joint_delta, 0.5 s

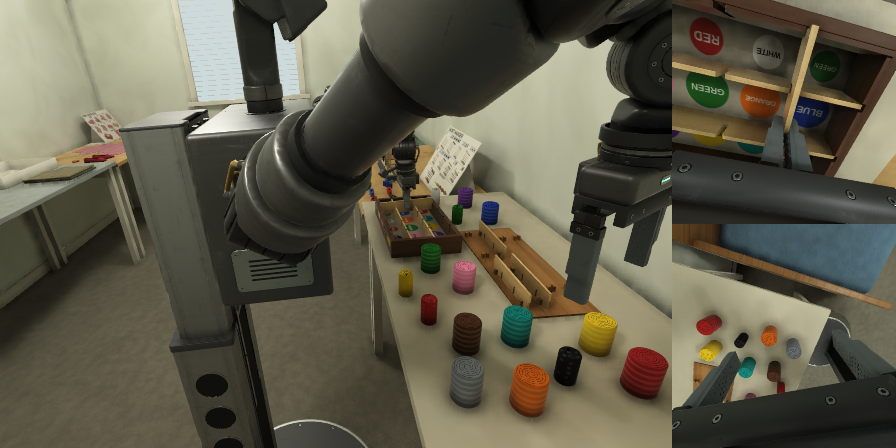R joints 149 47 -130 120 -79 36 -142, 419 -360 342, 0 0 -100, -90 -43 0, 110. L joints 103 69 -124 87 -67 5 -76, 457 584 59, 4 0 -100, 6 100 0, 4. Torso joints 720. Base. Camera 110 -680 571, 6 91 -41, 99 -10 -7

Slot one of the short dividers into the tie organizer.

R501500500501500500500500 L470483496476518509496496 B500500500
